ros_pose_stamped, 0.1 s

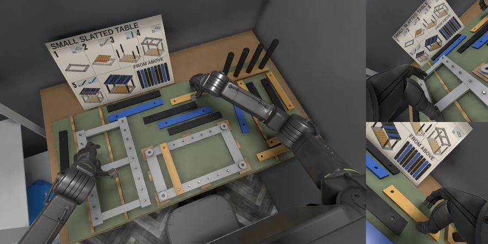R 621 -124 76, -1 1 -100, 100 6 -1, 41, tips 12 13 105, 20 66 106, 5 66 105, -8 34 55, -18 32 50. L 440 297 160, 0 0 -100, -100 0 0, 81, tips 13 11 103, 20 -89 104, 6 -89 105, -8 -34 55, -18 -33 50. Base. Camera 211 103 847, 35 -15 -92, -35 -94 2
right_pose: {position: {x: 0.6207, y: -0.1237, z: 0.0765}, orientation: {x: -0.686, y: -0.728, z: 0.002, w: 0.007}}
right_gripper: {position: 0.0407}
right_thumb: {thumb_x: 0.0124, thumb_y: 0.0126, thumb_z: 0.1046}
right_index: {index_x: 0.0197, index_y: 0.0661, index_z: 0.1056}
right_middle: {middle_x: 0.0050, middle_y: 0.0657, middle_z: 0.1052}
right_ring: {ring_x: -0.0079, ring_y: 0.0343, ring_z: 0.0549}
right_little: {little_x: -0.0176, little_y: 0.0323, little_z: 0.0501}
left_pose: {position: {x: 0.4397, y: 0.2972, z: 0.1599}, orientation: {x: 0.707, y: -0.707, z: -0.001, w: 0.002}}
left_gripper: {position: 0.0806}
left_thumb: {thumb_x: 0.0127, thumb_y: 0.0106, thumb_z: 0.1032}
left_index: {index_x: 0.0197, index_y: -0.0889, index_z: 0.1043}
left_middle: {middle_x: 0.0055, middle_y: -0.0894, middle_z: 0.1053}
left_ring: {ring_x: -0.0084, ring_y: -0.0337, ring_z: 0.0554}
left_little: {little_x: -0.0177, little_y: -0.0327, little_z: 0.0500}
base: {forward: 0.0000, left: 0.0000, turn_left: 0.000}

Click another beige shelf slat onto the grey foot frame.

right_pose: {position: {x: 0.6310, y: -0.1303, z: 0.0654}, orientation: {x: -0.709, y: -0.705, z: 0.000, w: -0.001}}
right_gripper: {position: 0.0405}
right_thumb: {thumb_x: 0.0124, thumb_y: 0.0127, thumb_z: 0.1046}
right_index: {index_x: 0.0197, index_y: 0.0662, index_z: 0.1056}
right_middle: {middle_x: 0.0053, middle_y: 0.0659, middle_z: 0.1054}
right_ring: {ring_x: -0.0080, ring_y: 0.0343, ring_z: 0.0550}
right_little: {little_x: -0.0182, little_y: 0.0324, little_z: 0.0494}
left_pose: {position: {x: 0.4393, y: 0.2974, z: 0.1599}, orientation: {x: 0.707, y: -0.707, z: 0.000, w: 0.002}}
left_thumb: {thumb_x: 0.0126, thumb_y: 0.0103, thumb_z: 0.1033}
left_index: {index_x: 0.0198, index_y: -0.0890, index_z: 0.1043}
left_middle: {middle_x: 0.0056, middle_y: -0.0895, middle_z: 0.1053}
left_ring: {ring_x: -0.0082, ring_y: -0.0336, ring_z: 0.0562}
left_little: {little_x: -0.0181, little_y: -0.0327, little_z: 0.0507}
base: {forward: -0.0001, left: -0.0002, turn_left: 0.000}
